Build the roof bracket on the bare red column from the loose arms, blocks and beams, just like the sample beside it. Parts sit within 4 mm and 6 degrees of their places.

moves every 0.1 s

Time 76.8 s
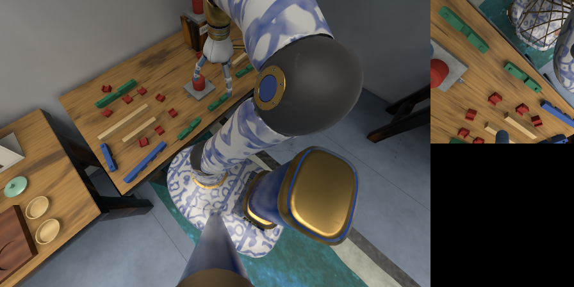C567 R503600357500600500448500414142t500418647i571541647m429541647e525532278 E441567

hold
E510493
E535477
E568456
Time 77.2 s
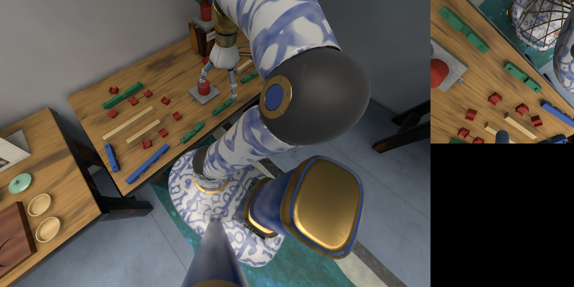C565 R512600356500600500442500418142t500418647i571541647m429541647e528532276 E445565

E596437
E610429
E603433
E576451
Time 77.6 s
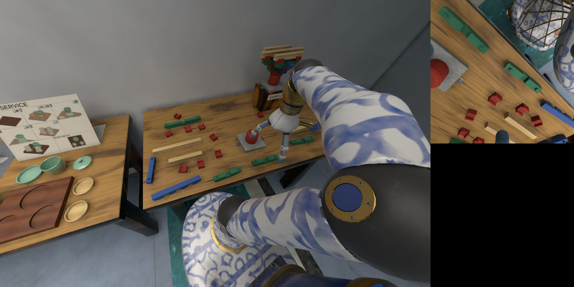C549 R562605336500600500413500450142t500418647i571541647m429541647e543537257 E470549

hold
hold
hold
hold
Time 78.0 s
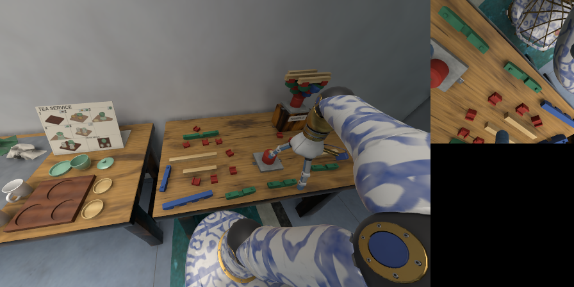C545 R572606329500600500409500459142t500418647i571541647m429541647e545538252 E476545

hold
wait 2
R500498500
R500492500e500492500
R500484500e500483500
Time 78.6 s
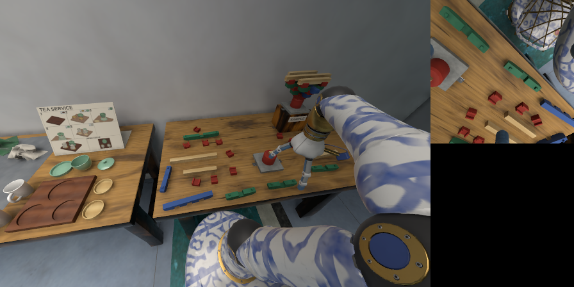C545 R572606329500600500409500459142t500418647i571541647m429541647e545540252 E476545

R500478500e500478500
R500473500e500478500
R500473500e500479500
R500478500e500479500
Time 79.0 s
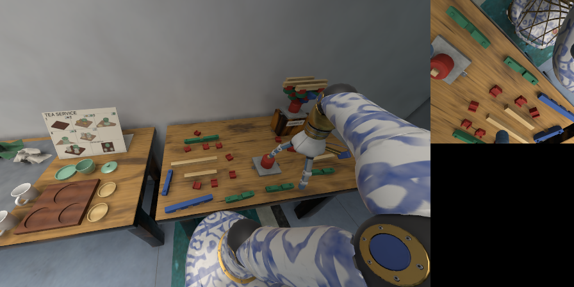C545 R572604329500600500409500459142t500418647i571541647m429541647e545538252 E476545

R500480500e500479500
R500480500e500479500
R500478500e500479500
R500480500e500479500
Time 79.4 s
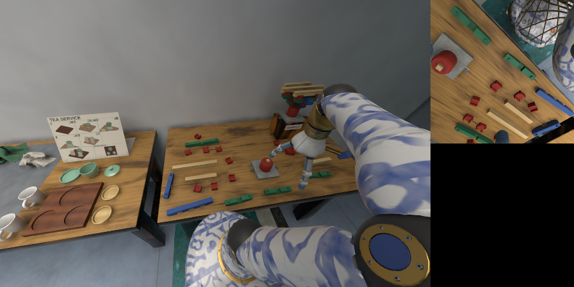C545 R572605329500600500409500459142t500418647i571541647m429541647e545540252 E476545

R500486500e500479501
R500493500e500486501
hold
hold
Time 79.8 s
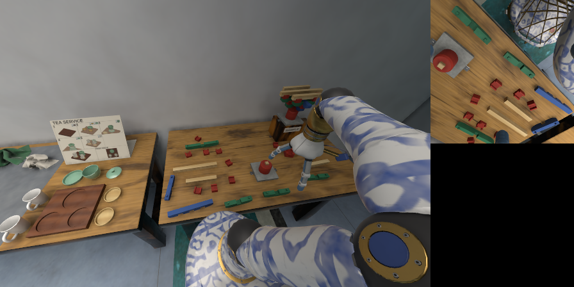C545 R572607329500600500409500459142t500418647i571541647m429541647e545538252 E476545

hold
B500497498
B500490495
B500482491
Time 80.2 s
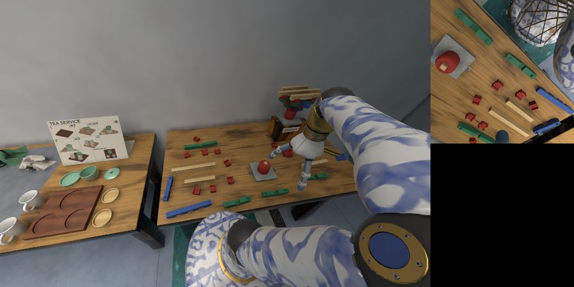C545 R572606329500600500409500459142t500418647i571541647m429541647e544538252 E476545

B499475487
B499469484
B499463481
B499458478
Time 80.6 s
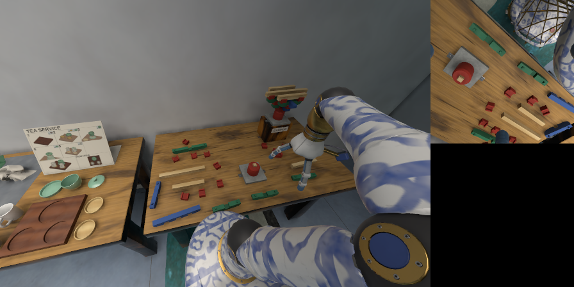C545 R572606329500600500409500459142t500418647i571541647m429541647e543538251 E476545

B498454476
B498451474
B498449473
B499448473
